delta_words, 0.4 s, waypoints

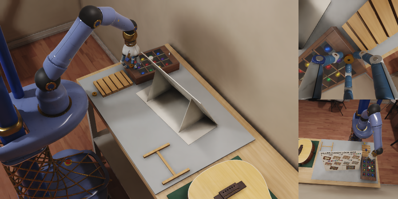R -95 1359 1507, 1 100 0, -77 1 63, 31, tips 0 -23 146, 20 11 146, -20 12 146. Base. Camera 1441, 0 73 68, 100 0 0

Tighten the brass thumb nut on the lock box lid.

R near 1 ccw 48 open 1t500501500i500500500m501501500 B500500500
